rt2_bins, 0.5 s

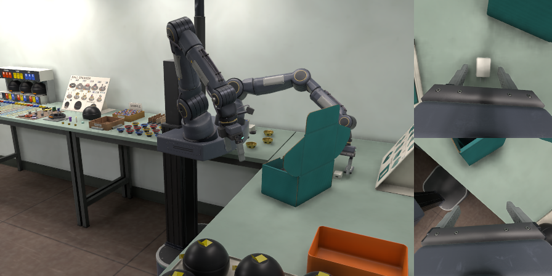R 352 -351 1001, 13 16 -98, 79 -61 0, 108. L 633 142 812, -1 -28 -96, -100 0 1, 69. Base. Camera 958 -1512 1475, -51 81 -30, 85 53 -1

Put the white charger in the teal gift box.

0 128 128 128 128 128 128 4 128 125 117 128 128 128 101 128 128 128
